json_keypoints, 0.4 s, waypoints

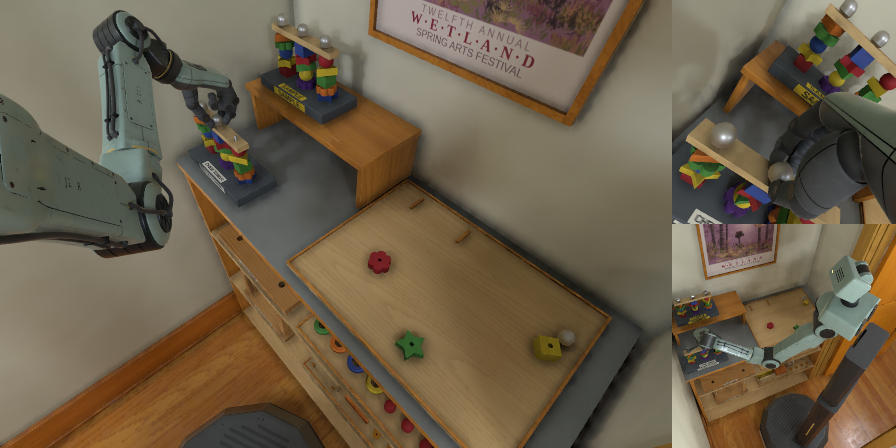R 637 278 173, 2 -2 -100, 90 -43 3, 15, tips 17 39 148, 31 73 150, 8 74 150, -13 52 67. Base. Camera 55 -283 678, 59 25 -76, 39 -92 0
{"arm": {"points": [634.4, 279.8, 293.2, 621.3, 285.4, 172.7, 653.4, 270.1, 173.8], "thumb": [17.1, 38.9, 147.9], "index": [31.3, 73.4, 149.6], "middle": [8.3, 73.7, 149.9], "ring": [-13.5, 51.9, 67.1]}, "base": [0.0, 0.0, 0.000]}

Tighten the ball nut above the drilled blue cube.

{"arm": {"points": [633.7, 279.6, 296.2, 627.4, 281.9, 175.9, 645.7, 273.1, 176.5], "thumb": [25.2, 69.0, 135.9], "index": [28.1, 58.4, 144.5], "middle": [7.3, 58.6, 142.8]}}
